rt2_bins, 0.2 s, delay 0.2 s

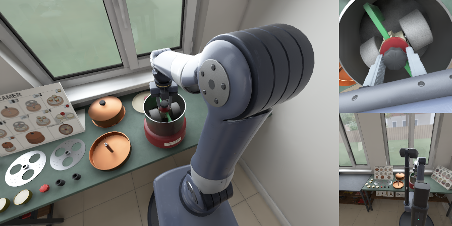R 425 58 242, 0 0 -100, -10 -99 0, 40. Base. Camera 13 136 719, 59 -15 -79, -24 -97 0

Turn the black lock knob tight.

0 128 128 128 128 128 107 198 128 128 128
